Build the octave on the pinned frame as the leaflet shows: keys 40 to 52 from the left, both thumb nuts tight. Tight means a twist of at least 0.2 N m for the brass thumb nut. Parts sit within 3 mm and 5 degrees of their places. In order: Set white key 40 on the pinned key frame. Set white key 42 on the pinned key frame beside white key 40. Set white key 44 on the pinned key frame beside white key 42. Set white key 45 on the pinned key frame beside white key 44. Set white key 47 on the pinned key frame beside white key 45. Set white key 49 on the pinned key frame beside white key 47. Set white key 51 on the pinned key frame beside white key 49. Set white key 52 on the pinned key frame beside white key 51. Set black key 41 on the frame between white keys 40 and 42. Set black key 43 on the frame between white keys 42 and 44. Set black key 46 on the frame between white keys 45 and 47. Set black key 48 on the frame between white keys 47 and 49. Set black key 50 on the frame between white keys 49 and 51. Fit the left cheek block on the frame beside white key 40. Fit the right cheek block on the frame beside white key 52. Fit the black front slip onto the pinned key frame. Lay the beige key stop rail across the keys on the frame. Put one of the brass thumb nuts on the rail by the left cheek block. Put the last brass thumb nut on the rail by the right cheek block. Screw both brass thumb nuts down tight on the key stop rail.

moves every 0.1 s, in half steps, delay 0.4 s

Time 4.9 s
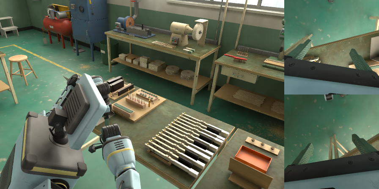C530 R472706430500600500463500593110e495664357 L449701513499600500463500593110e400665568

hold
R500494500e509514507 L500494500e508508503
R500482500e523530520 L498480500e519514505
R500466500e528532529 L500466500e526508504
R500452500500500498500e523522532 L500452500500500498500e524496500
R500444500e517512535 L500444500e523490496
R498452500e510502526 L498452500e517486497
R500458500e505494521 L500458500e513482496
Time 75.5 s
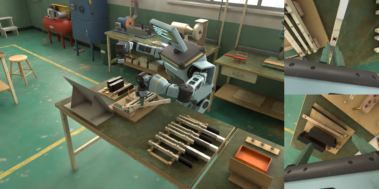C530 R458706703500600500510500401110e481668775 L503722596501600499534499406012e569675559

L460512613500466502500e438502585
L473526581502476502500
L485538546502486500500
L493534517500492500500
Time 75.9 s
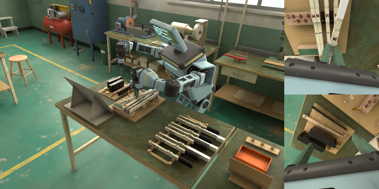C530 R458707703500600500510500401110e481668775 L493723625501600500561499421012e550675576

L498524502
L500512498
hold
hold
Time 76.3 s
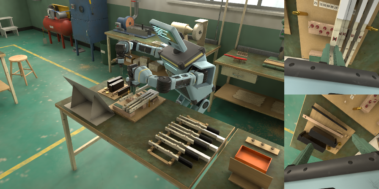C530 R458706703500600500510500401110e481668775 L486728643501600499574499433012e541677589

hold
L500504500500498500500
L500510500502496500500
L500514500
L498514500
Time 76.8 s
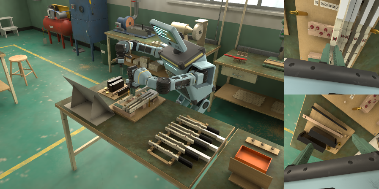C530 R458706703500600500510500401110e481668775 L486731643501600499575499434012e540679590

L498518500
L500524500
L500528500
L500526500
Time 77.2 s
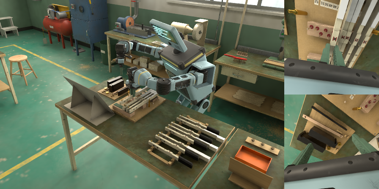C530 R458706703500600500510500401110e481668775 L486734643501600500577500436012e541680590

L500522500
L500516500
L500508500
hold
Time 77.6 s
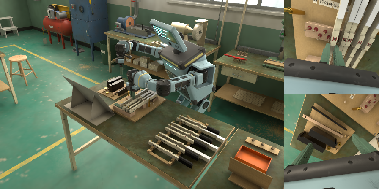C530 R458706703500600500510500401110e481668775 L486739643500600500577500436012e541683590

hold
L500500500500500500510
L500500500500500500504
hold
hold
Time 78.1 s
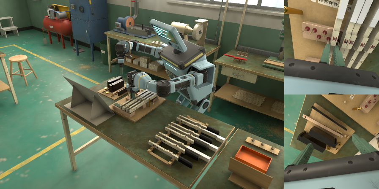C530 R458706703500600500510500401110e481668775 L486742643500600500577500436012e541685590

L500488500
L502466500e498476500
L504448499
L507438491500502500500
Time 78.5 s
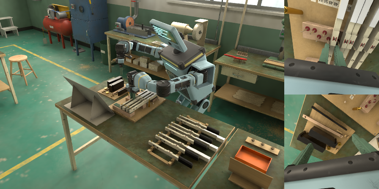C530 R458706703500600500510500401110e481668775 L486742643500600500577500436016e541685590

L523450471500512500500
L547474447500522500500
L569494422500532500500e560496416
L582500406500538500500e575498409
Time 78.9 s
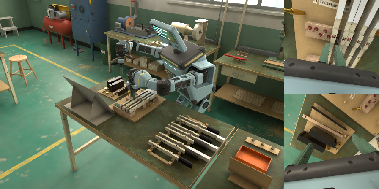C530 R458706703500600500510500401110e481668775 L486735643500600500576500436016e541681589

L589500399498542500510e592500405
L591502397498542498500e601502413
L591502397500542498500e612502418
L591502395500544498500e621502428
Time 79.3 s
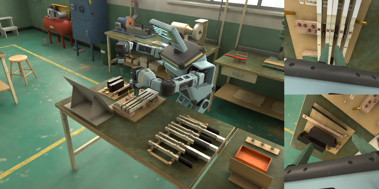C530 R458706703500600500510500401110e481668775 L495729633500600500566500425016e549678578

L591502395500544498500e627502439
L591498395498542500500e633498452
L593500397498542500500e639500463
L591500397498544498500e640498475
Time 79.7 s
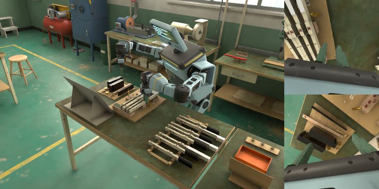C530 R458706703500600500510500401110e481668775 L515729611500600500540500408026e570678558

L591502397500544498500e639498490
L591500397500542498500
L593500397498542498500
L593502397498544500500
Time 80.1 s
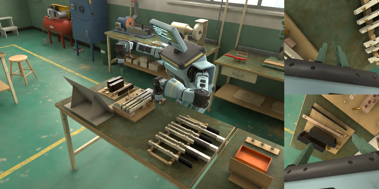C530 R458706703500600500510500401110e481667775 L535729589499600500509500400026e599678548

L591506397500544500500
L591518397500544498500
L587532400498542498500
L581550409498538500500e564498528
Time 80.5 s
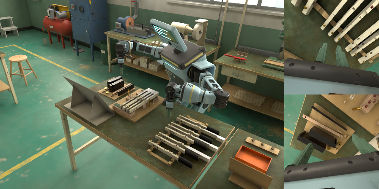C530 R458706703500600500510500401110e481667775 L555729567500600500478500403026e629678548

L564552429500530500500e543504521
L539538458500518500500
L517520480498510500500
L505508493
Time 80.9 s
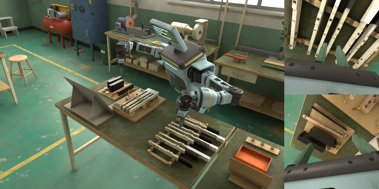C530 R458706703500600500510500401110e481667775 L574733546500600501448501414026e650676555

hold
hold
hold
B499498500
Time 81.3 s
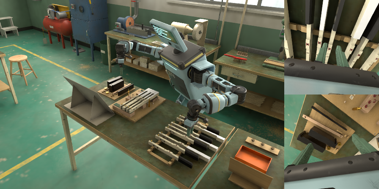C530 R458706703500600500510500401110e481668775 L584741535500600501436501423026e656677558

B497491500
B494482500
B492476500
B491474500
B491476500
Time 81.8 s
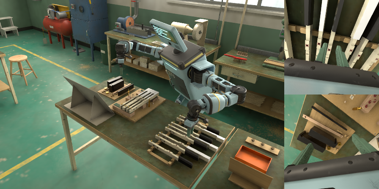C530 R458706703500600500510500401110e481668775 L584741535500600501435501424026e656677558

L500502498 B494482500
B497492500
hold
hold
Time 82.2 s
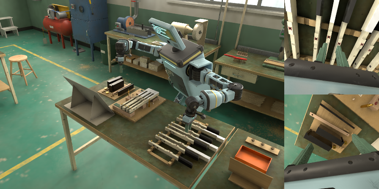C530 R456706715500600500510500401110e480668785 L582741546500600500435501424026e655677568

hold
hold
hold
hold
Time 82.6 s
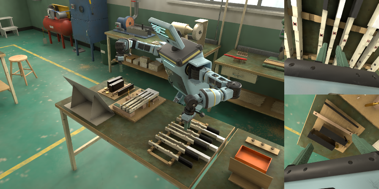C530 R456706718500600500510500401110e479668790 L582741550500600500435500424026e654677573

hold
L500512500
L500524500
L500530500
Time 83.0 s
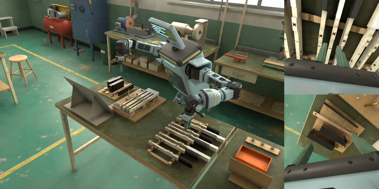C530 R456706718500600500510500401110e479668789 L582741550500600500435501424026e654677572

L500530498
L498530498
L500530500
L500526502
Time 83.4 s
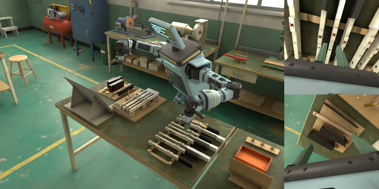C530 R456706718500600500510500401110e479668790 L582744550500600501435501424026e654677572

L500518500
hold
L500502500500500500474
hold
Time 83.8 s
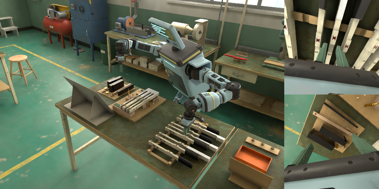C530 R456706718500600500510500401110e479668790 L582751549501600501436501424026e653677572

hold
hold
L500498500
L500484500
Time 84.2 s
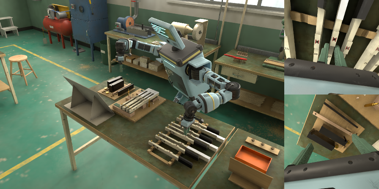C530 R456706718500600500510500401110e479668790 L582753549500600501436501424012e652677571

L498462502
L483430516500494500500
L466404535500484500500
L438398561500472500500
L416410584500464500500
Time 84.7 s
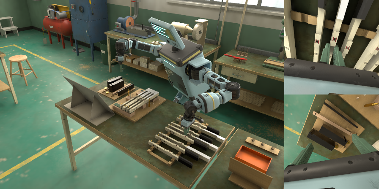C530 R456706717500600500510500401110e479668790 L582751549500600501436501424012e653677571

L402442596502458500500
L397470599502456500500
L397490599502456500500e379500469
L399498600500454500500e374496478
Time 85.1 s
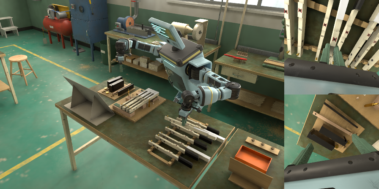C530 R456706717500600500510500401110e479668789 L577736554500600500442500418012e650676570

L399498600500454500500e368500487
L399500602502456500500e365500499
L397500599502456502500e362498513
L397500599500454502500e360498527
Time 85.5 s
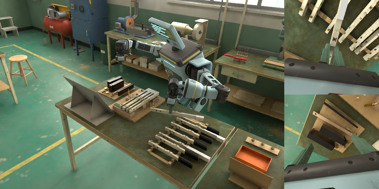C530 R456706717500600500510500401110e479668789 L553725577501600500474501404012e628678562

L399502600500454500500e362500539
L399500602502456500500e369498550
L399498602502456502500e375496563
L399498600500454502500e381496574
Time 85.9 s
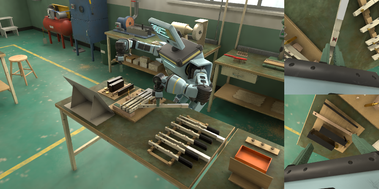C530 R456706717500600500510500401110e479668789 L531725598501600500507500400012e598677562

L399498600500454500500e387496586
L402504598500456500500e399498591
L409514589500460502500e415502590
L421524577500466502500e432508584
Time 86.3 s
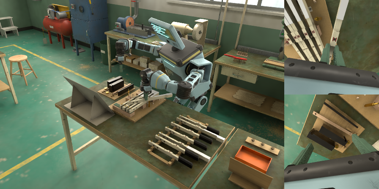C530 R456706718500600500510500401110e479668789 L509725620501600500540500408012e569677573

L448528550500476502500
L472526524500488502500
L489516504502496500500
L498506500502498500500
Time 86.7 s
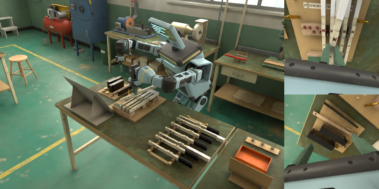C530 R456706718500600500510500401110e479668789 L488726640501600499567499426012e547676592

hold
hold
L500502500500498500500
L500508500500496500500
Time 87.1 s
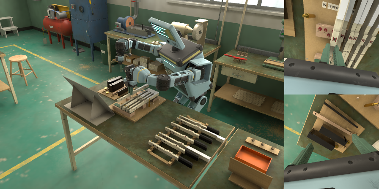C530 R456706718500600500510500401110e479668789 L481731648501600499575499434012e541679601

L500512500
L500514500
L500520500
L500526500
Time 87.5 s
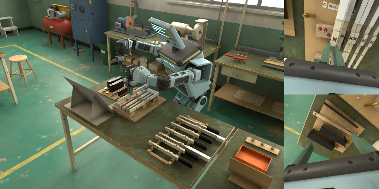C530 R456706718500600500510500401110e479668790 L481732647500600499575499434012e541679600

L500528500
L500526500
L500520500
L500516500
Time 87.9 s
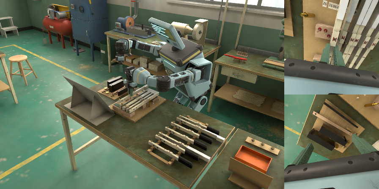C530 R456706718500600500510500401110e479668790 L481735648500600499577499436012e541681600

hold
hold
hold
L500500500500500500510
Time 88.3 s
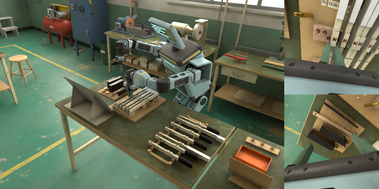C530 R456706718500600500510500401110e479668790 L481740648500600499576499436012e541684601

L500500500500500500504
hold
hold
L500488500
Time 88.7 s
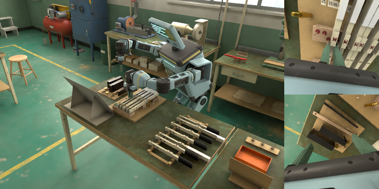C530 R456706718500600500510500401110e479668790 L481742648500600499576499436012e541685601

L500470500
L502448498
L507434495500502500500e501460494
L523442485500508500500
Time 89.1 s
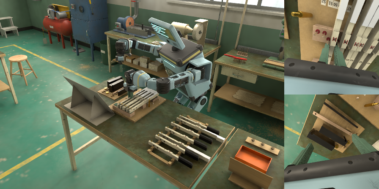C530 R456706718500600500510500401110e479668790 L481742648500600499576499436016e541685601

L547470469500518500500
L575492447500528498500
L596498432500538498500
L607500426500542500510e591500409
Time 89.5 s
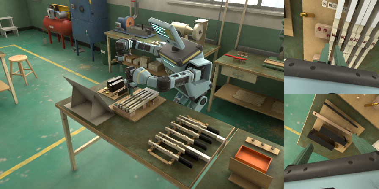C530 R456706718500600500510500401110e479668790 L481732647500600499576500435016e541679600

L611500422500544500500e602498415
L611500422500544498500e611500422
L612500420500544498500e618500433
L612504420500544498500e627502441
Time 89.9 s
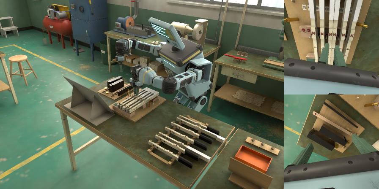C530 R456706717500600500510500401110e479668790 L496728637500600500562499422016e552678586

L612500420500544500500e639500451
L612500420498544500500
L614500421498544498500
L613502423500544498500
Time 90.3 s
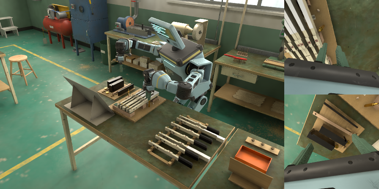C530 R456706718500600500510500401110e479668790 L520728621500600500534500406026e576678569

L613500423500542498500
L613502425498542498500
L613506425498544498500
L615518425500544498500
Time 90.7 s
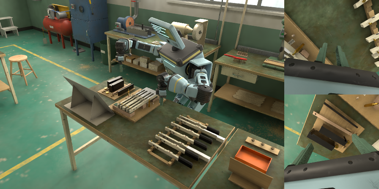C530 R456706718500600500510500401110e479668790 L544728604500600500502500400026e607678561

L617536427500544500500e638492574
L614552435500542500500e621496580
L608560444498540500500e597494578
L585554459498532498500e566490559
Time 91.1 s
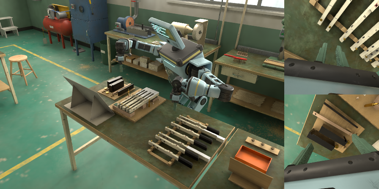C530 R456706718500600500510500401110e479668790 L568728588500600500470500405026e642677566

L553538474500520498500
L524520488
L507508495498502500500
hold
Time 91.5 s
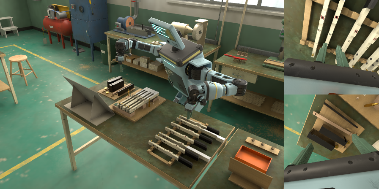C530 R456706718500600500510500401110e479668790 L590737576500600501446501416026e668675583

hold
L500508502
L500516502
L500528500
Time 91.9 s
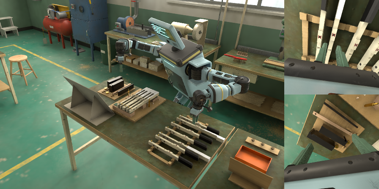C530 R456706718500600500510500401110e479668790 L600744571500600501436501424026e673674588

L500534500
L500532502
L500522500
L500510500
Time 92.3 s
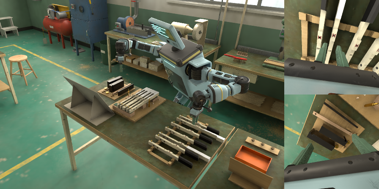C530 R456706718500600500510500401110e479668789 L600745572500600501436501423026e673674587

L500502500500500500474
hold
hold
hold
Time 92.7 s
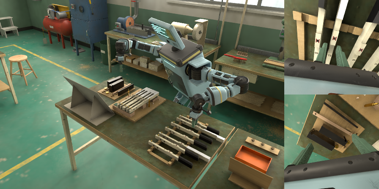C530 R456706717500600500510500401110e479668789 L600751572501600501436501423026e671674586

L500498500
L500486500
L498466502e507506507
L484436512500494500500e504508503
